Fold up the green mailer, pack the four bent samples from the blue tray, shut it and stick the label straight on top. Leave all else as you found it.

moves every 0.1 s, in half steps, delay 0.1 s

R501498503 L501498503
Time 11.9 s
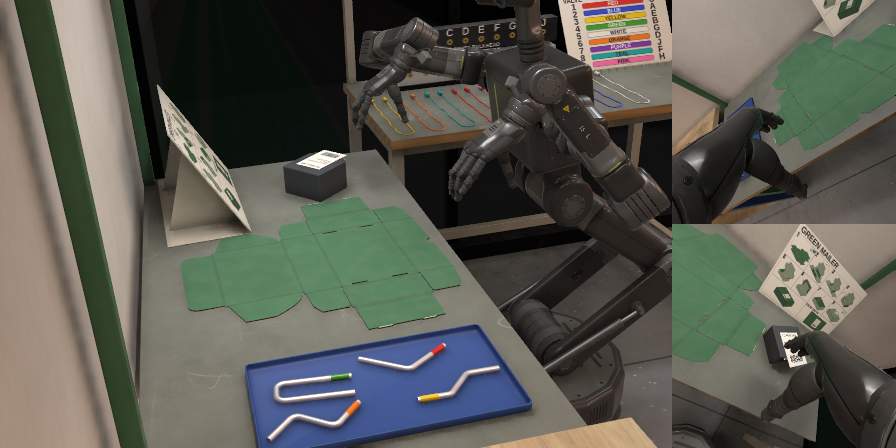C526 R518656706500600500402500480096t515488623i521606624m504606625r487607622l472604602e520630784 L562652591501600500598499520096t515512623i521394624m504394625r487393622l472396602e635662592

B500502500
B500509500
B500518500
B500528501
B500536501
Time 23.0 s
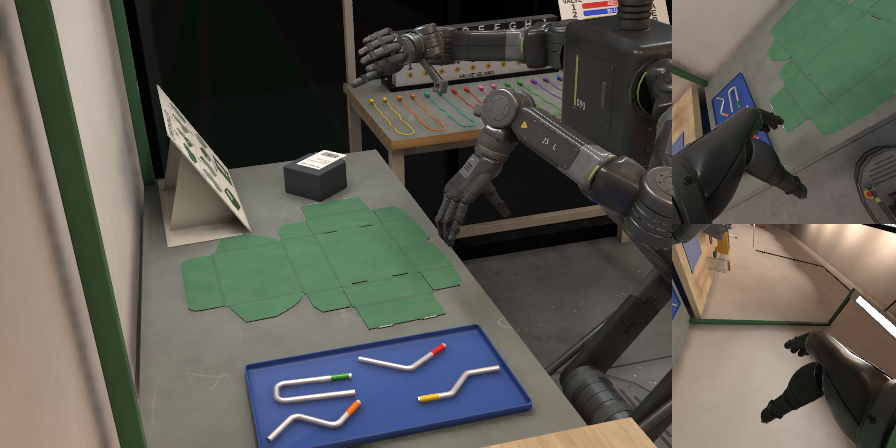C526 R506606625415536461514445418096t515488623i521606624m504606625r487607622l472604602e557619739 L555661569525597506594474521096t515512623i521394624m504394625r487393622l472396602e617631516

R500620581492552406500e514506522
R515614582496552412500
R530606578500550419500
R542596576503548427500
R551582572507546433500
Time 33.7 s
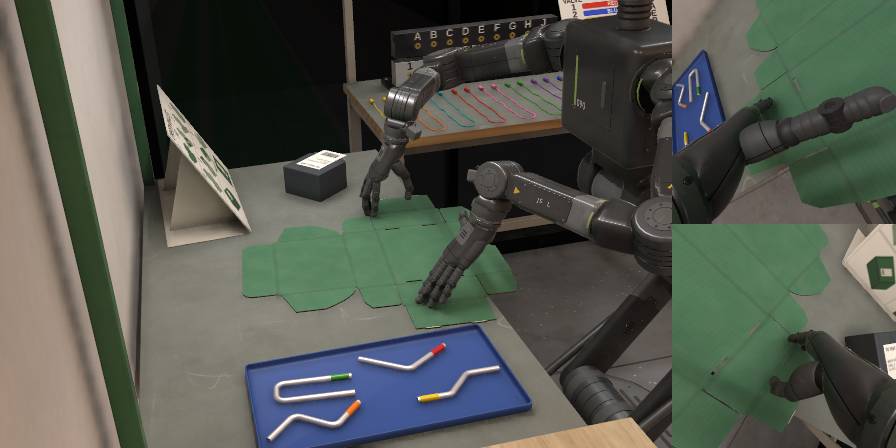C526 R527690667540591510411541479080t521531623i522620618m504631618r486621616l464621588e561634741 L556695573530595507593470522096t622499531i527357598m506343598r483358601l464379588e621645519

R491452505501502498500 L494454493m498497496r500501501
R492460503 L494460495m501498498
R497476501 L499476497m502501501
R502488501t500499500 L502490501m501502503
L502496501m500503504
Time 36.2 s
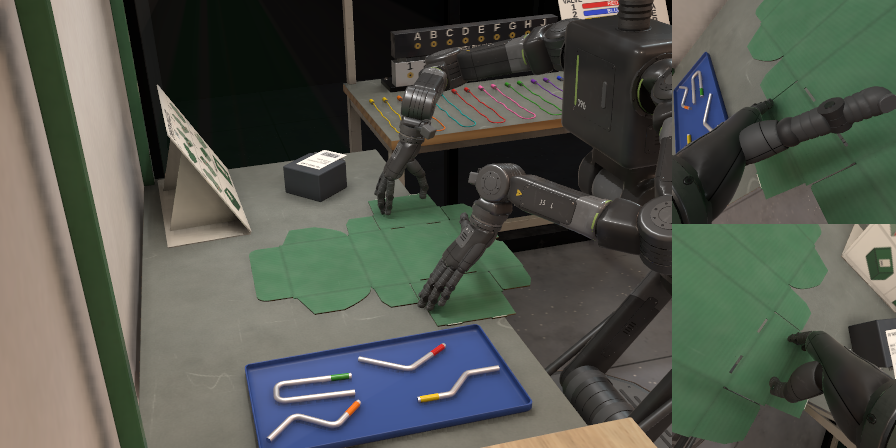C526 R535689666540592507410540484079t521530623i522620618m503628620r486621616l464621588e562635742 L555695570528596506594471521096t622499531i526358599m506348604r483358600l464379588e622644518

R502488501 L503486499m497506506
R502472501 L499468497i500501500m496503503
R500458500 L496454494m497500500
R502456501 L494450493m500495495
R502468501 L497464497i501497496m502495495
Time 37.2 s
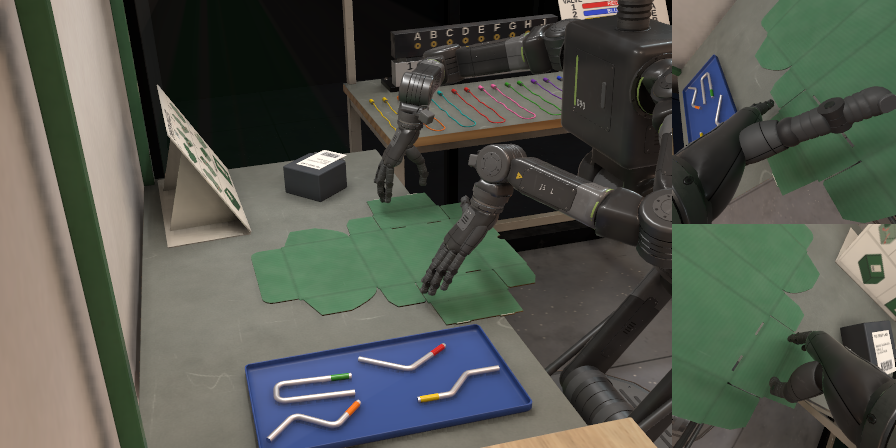C526 R535681666542591507411542484079t521530623i522620618m503628620r486621616l464621588e561632742 L555686569530595506593469521096t622499531i526359600m504348604r483358600l464379588e621641517

R517502473497494507500e492500488 L505494485500512509500
R529506445494488513500e486506474 L507492466501526516500
R540508426493482519500 L508490453504532520500
R541510424493482519500 L509492451506534520500
R540510426493482519500 L506490452504532520500
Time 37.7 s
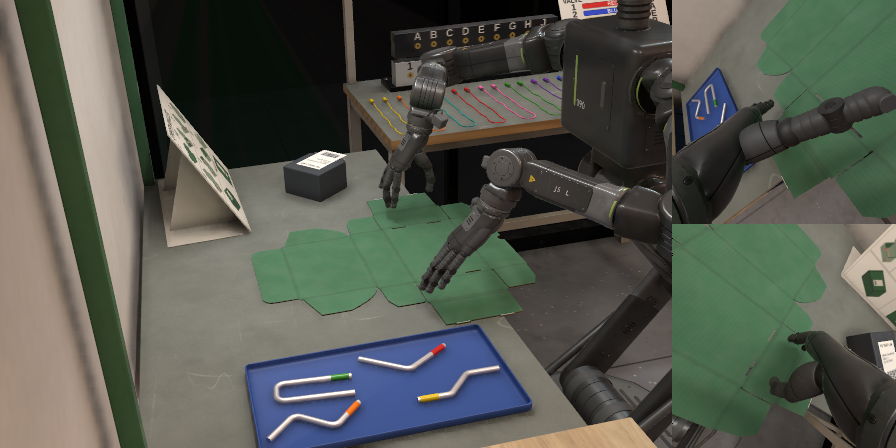C526 R539682657535594507409535476079t521530623i522620618m503628620r486621616l464621588e559633738 L556685564523597504597477508096t622499531i526359600m504348604r483358600l464379588e629638513

R538510427493484516500 L506490454503532521500
R537510429493484516500 L505490456503532521500
R538512427492484518500 L507490455503532521500
R540512428492482518500e485518441 L508490453504532520500
R539510430492482518500 L507490455504532520500
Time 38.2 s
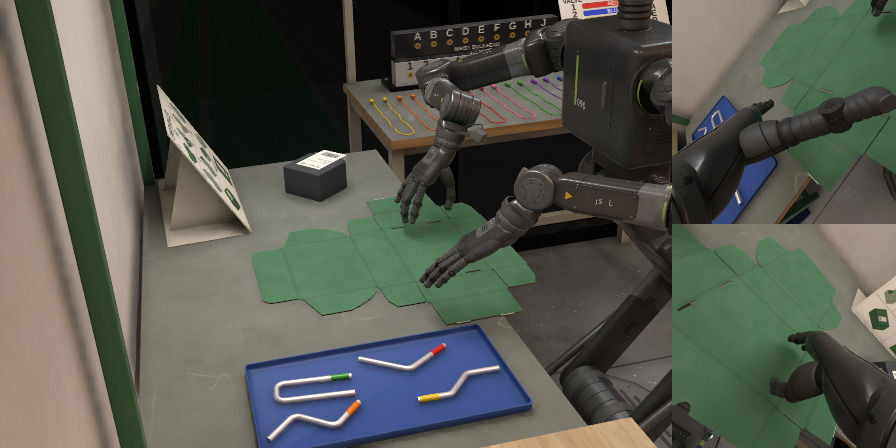C526 R547685639519598506410520462079t521530623i522620618m503628620r486621616l464621588e555639725 L556683553507600503598494479096t622499531i526359600m504348604r483358600l464379588e645630508

R539510430492482518500 L506492454504534520500
R536510431493484516500 L504492453502532521500
R534512436493486516500 L501490454502532519500
R529514447493488515500 L495490454503532517500
R519520469496492509500 L482490457505534513500
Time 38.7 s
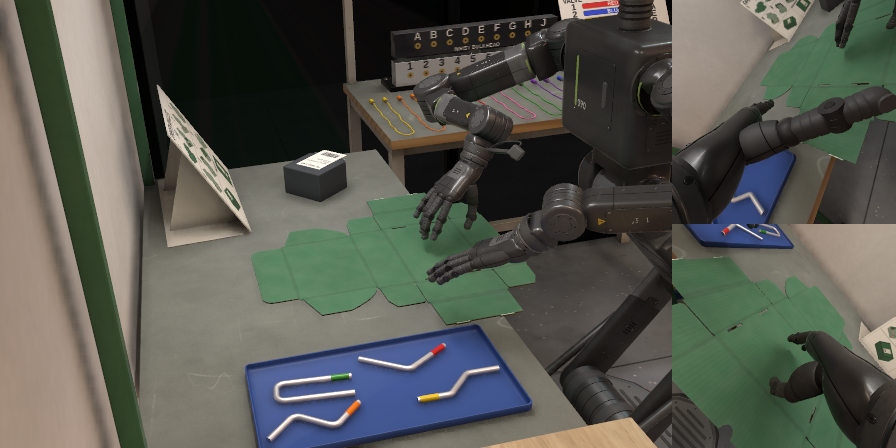C526 R555688621504600501414504449079t521530623i522620618m503628620r486621616l464621588e553645710 L557681541492599506588510454096t622499531i526359600m504348604r483358600l464379588e655623507

R508522488498496504500 L470490460506534511500
R500526500 L462490463505534509500
R498524504e504506502 L460490462506534507500
R498524504e502506501 L461490460506534507500e433534511
R501522503e502506501 L464492464506530507500
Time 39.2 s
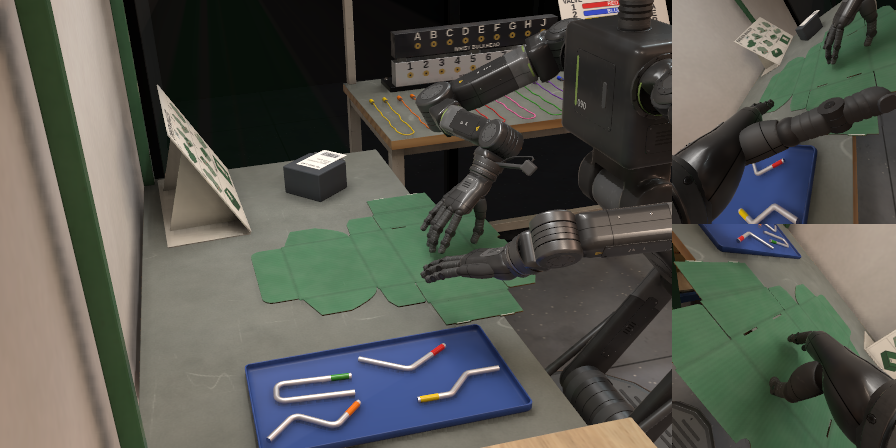C526 R558694617500600500416500445079t521530623i522620618m503628620r486621616l464621588e554648706 L550679531486598514570520432096t622499531i526359600m504348604r483358600l464379588e648629508

R501516503e503506497 L478494477503520503500
Rt500502500e503504499
Rt500503499m500499500 L500496500
hold
hold
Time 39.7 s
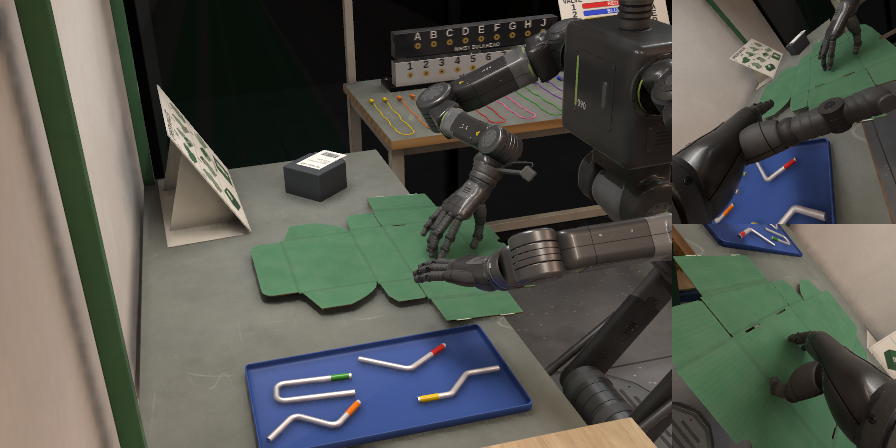C526 R558697617499600500416499445079t521531623i522620618m503629619r486621616l464621588e554649707 L545678525485597520559524423096t622499531i526359600m504348604r483358600l464379588e638633510

Rt500501500
hold
L498498504
hold
L498498504
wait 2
R501508503499500506500
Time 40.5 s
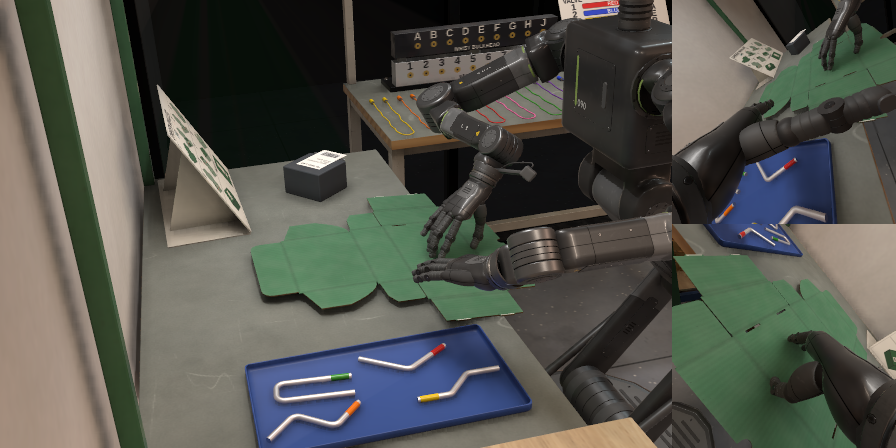C526 R558697617499600500416499445079t521531623i522620618m503629619r486621616l464621588e554649707 L545678526485597519559524423096t622499531i526359600m504348604r483358600l464379588e638633510

R503514503497500516500
R505516504495500524500
R506514505495500526500
R505512504494500528500
R503510503494500528500
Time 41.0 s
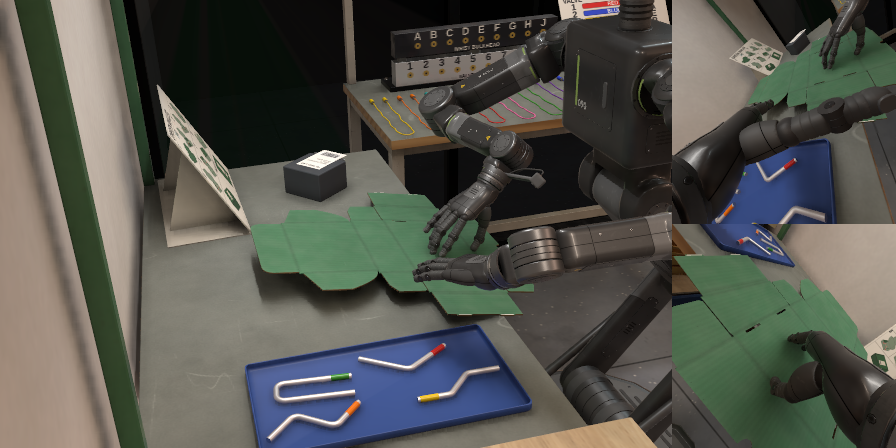C526 R558698617485599497417486445079t520531623i522620618m503629619r486621616l464621588e556652706 L545678526485597519559524423096t622499531i526359600m504348604r483358600l464379588e638633510

R503510503494500528500
R503510503496500529500
R503510503495500531500
R501510503493500530500
R501510503493500530500
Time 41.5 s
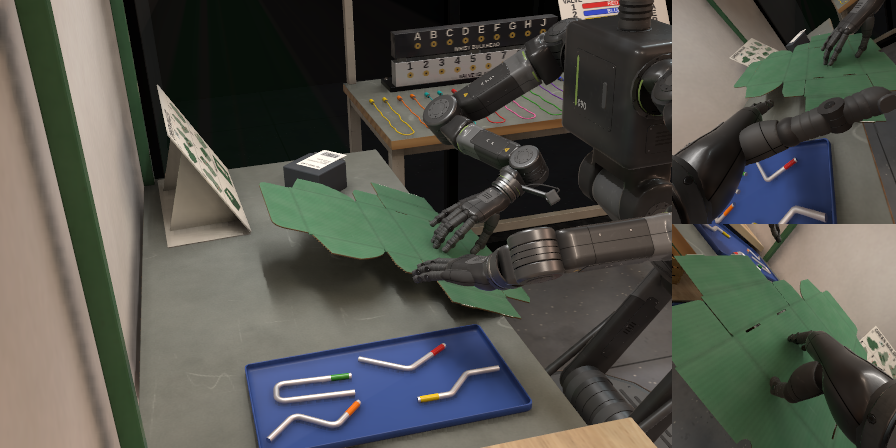C526 R558699617462592492424464446079t521531623i522620618m503628619r486621616l464621588e559657705 L545678526485597519559524423096t622499531i526359600m504348604r483358600l464379588e638633510

R499510502493502530500
R499508502495502524500
hold
hold
hold
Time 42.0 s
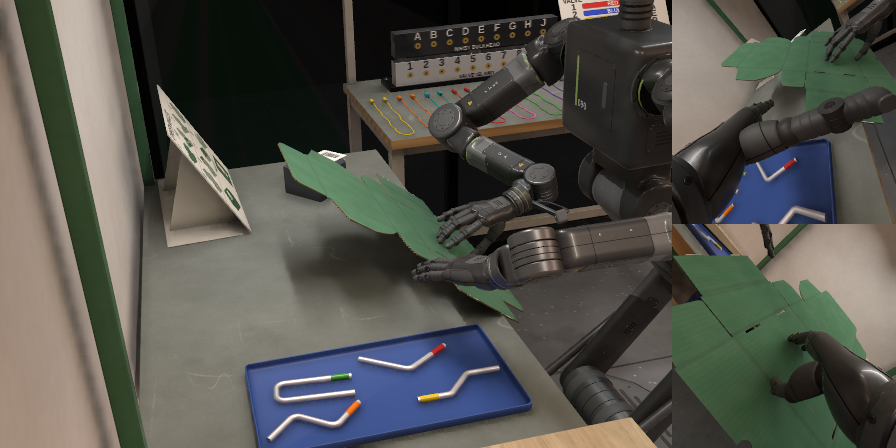C526 R558701617444582488433447449078t520531623i522620618m503628619r486621616l464621588e561661703 L545678526485597519559524423096t622499531i526359600m504348604r483358600l464379588e638633510

L460514506500506500500
L423528511500514500500
R495502502 L397538519500516500500
Rt500501500 L398538526500514500500
Rt500502499 L423528533497510501500
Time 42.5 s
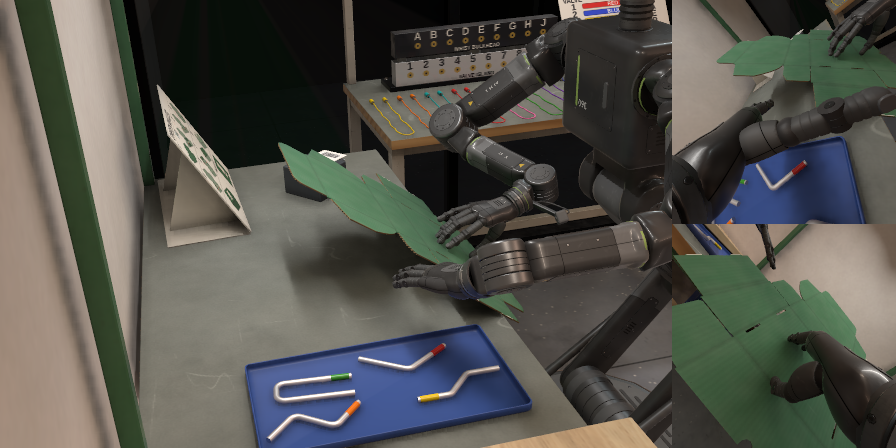C526 R558701617444582488433447449078t520531623i522620618m503628620r486621616l464621588e561661703 L533683527487597521553525419096t622499531i526359600m504348604r483358600l464379588e623638516

L462514525497504501500
hold
L502498501
hold
R499498502t500502500 L499498502
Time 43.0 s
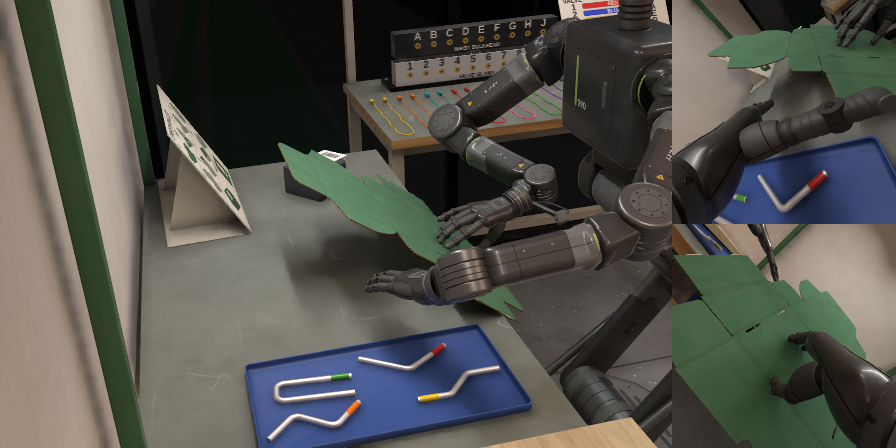C526 R558701617444582488433447449078t520531622i522620618m503628619r486621616l464621588e561661703 L524687531487597521550524417096t622499531i526359600m504348604r483358600l464379588e611640522

hold
hold
hold
hold
L483506523
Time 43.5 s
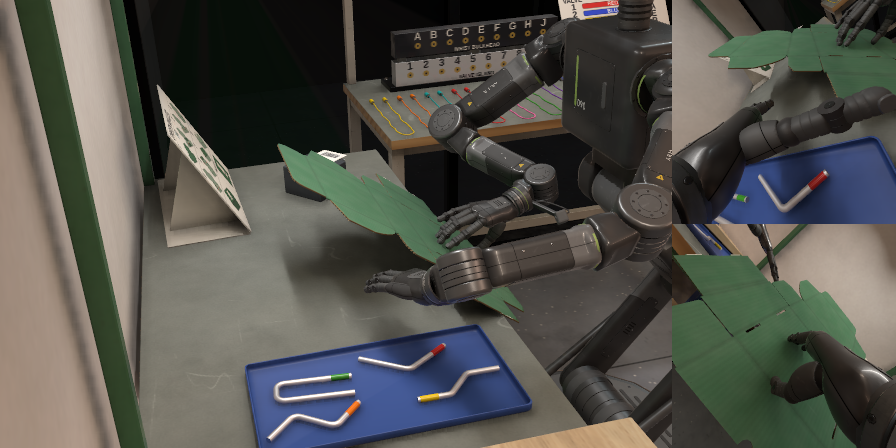C526 R558701617444582488433447449077t520532622i522620618m503628620r486621616l464621588e562661703 L523687531487597521550524417096t622499531i526359600m504348604r483358600l464379588e611640522

Rt500502499 L465512548
L455510579501500498500
L460504592
L464500602
L468498604e480508519
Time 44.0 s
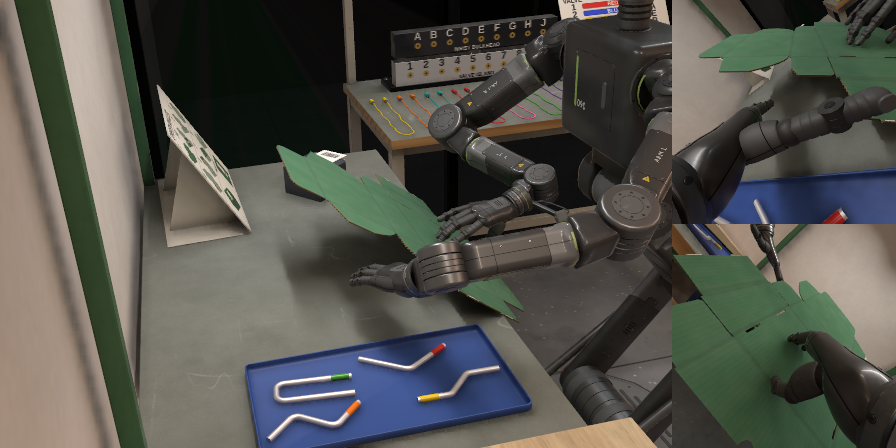C526 R558701617444582488433447449076t520533622i522620618m503628620r486621616l464621588e562661703 L516689544488597521551524417096t622499531i526359600m504348604r483358600l464379588e605642527

L469498607
Rt500502500 L470496599
Rt500502499 L480496568
hold
L500498504
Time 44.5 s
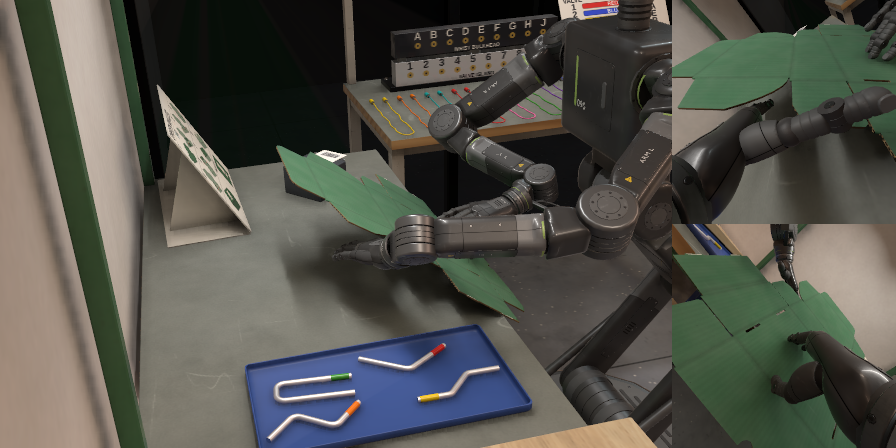C526 R558701617444582488433447449076t520533621i522620618m503628620r486621616l464621588e562661702 L509689567488597521550524417096t622499531i526359600m504348604r483358600l464379588e600644533

hold
hold
Rt500501499
Rt500502499
L504496502
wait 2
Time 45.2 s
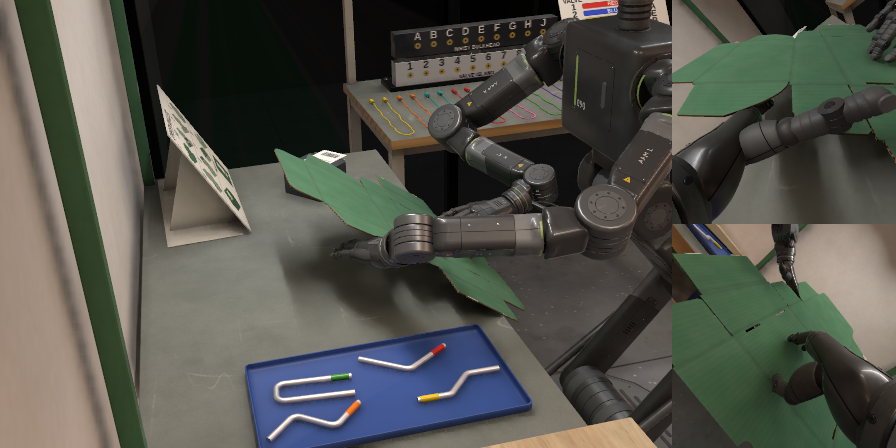C526 R558701617444582488433447449073t520535620i522620618m503628620r486621616l464621588e561661703 L508689567488597521551524417096t622499531i526358600m504348604r483358600l464379588e600644533

Rt500501499
hold
Rt500501499
hold
hold
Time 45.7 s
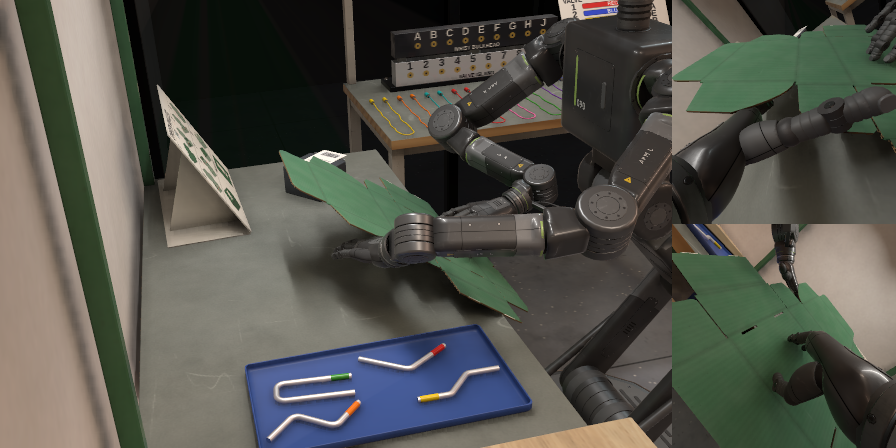C526 R558701617444582488433447449072t521537619i522620618m503628620r486621616l464621588e562661703 L509689567488597521551524417096t622499531i526358599m504348604r483358600l464379588e600644532

hold
hold
R501500503501500498500t500501500
R497500503501500489500t500501499
R493502501504498477500
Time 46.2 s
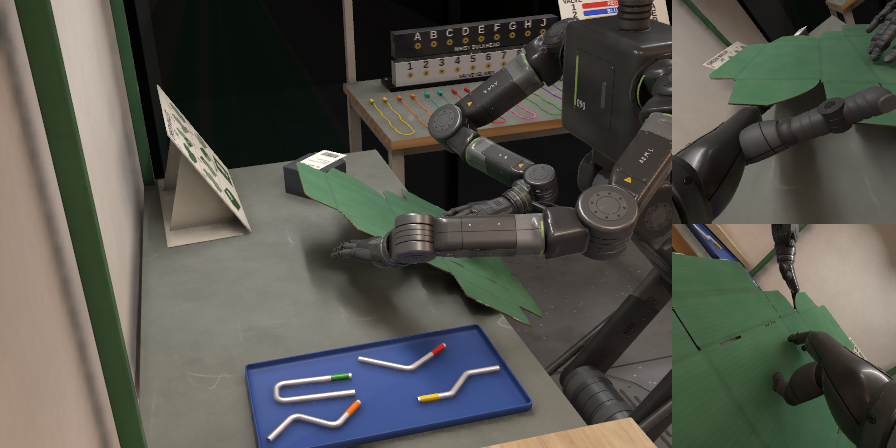C526 R558701617444582488432447449071t521538618i522620618m503628620r486621616l464621588e562661703 L509689567488597521551524417096t622499531i526358599m504348604r483358600l464379588e600644532

R491502500504498471500t500501499
R488504501507500470500 Li501496495
R487506500508500468500
R485508500508500468500 Li501496495
R483510499509502467500 Li501496495
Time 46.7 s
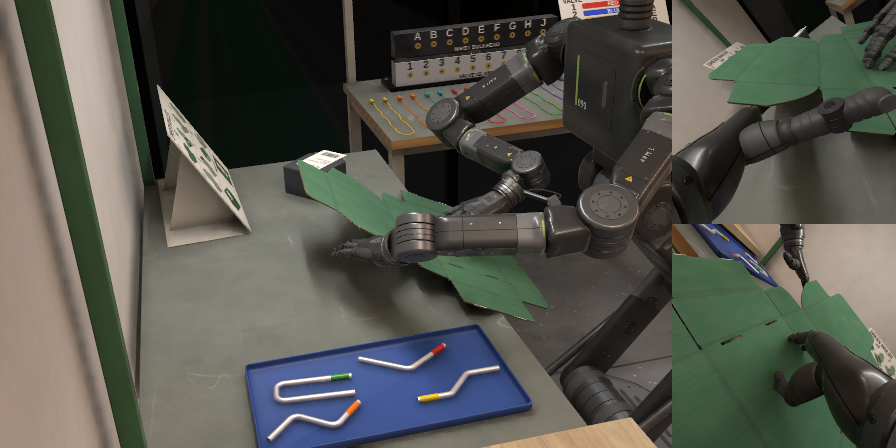C526 R558700617462592490424463447070t520539616i522620618m503629619r486621616l464621588e560658706 L509689567488597521551524417096t622499531i526356596m504348604r483358600l464379588e600644533

R483512499511502466500
R480514500511500466500
R480516500512500464500 L496500500i501500500
R480516500512502464500 Li500501502
R482518501511502466500 Li500503504
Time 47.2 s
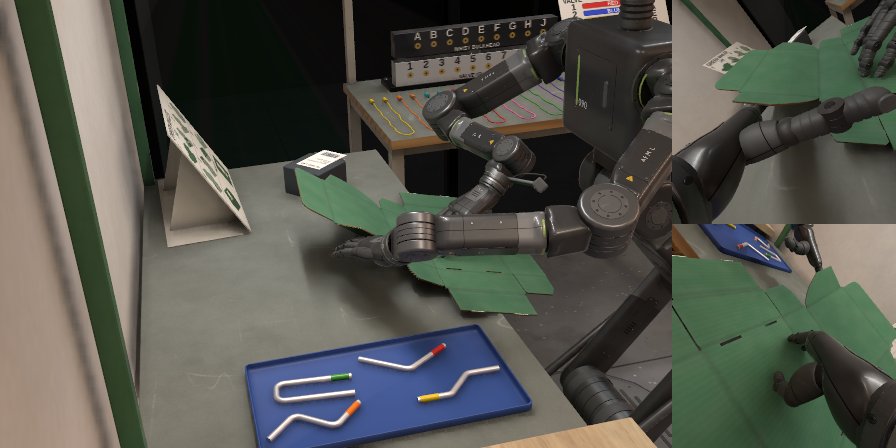C526 R557699616485599494418484445071t521538616i522620618m503630618r486621616l464621588e558654708 L509689567488597521551524417096t622499531i527353593m504348604r483358600l464379588e600644533

Li499504505
R492524503 Li499505505
Li499502503
R494524504 Li500501501
Li501500500
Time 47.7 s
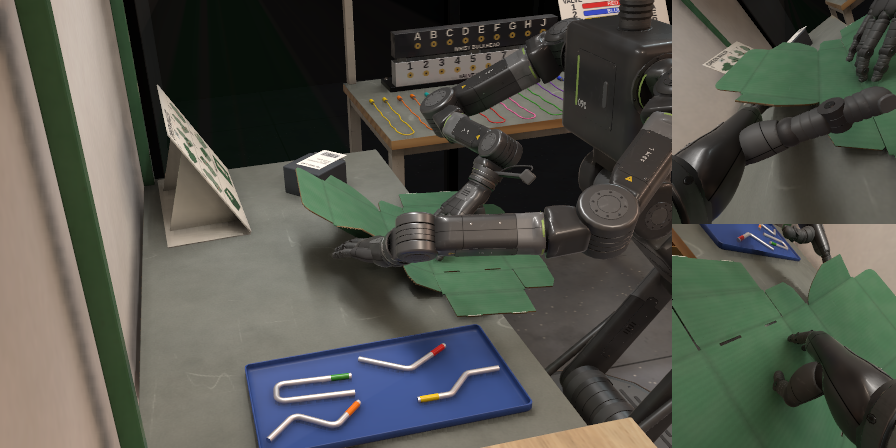C526 R556698616496600497417495445071t521539616i522620618m503629618r486621616l464621588e557653708 L509689567488597521551524417096t622499531i525360601m504348604r483358600l464379588e600644533

R494522504 Li502499498
Li503497496
Li503496495
Li502496495
L497492503i500497496
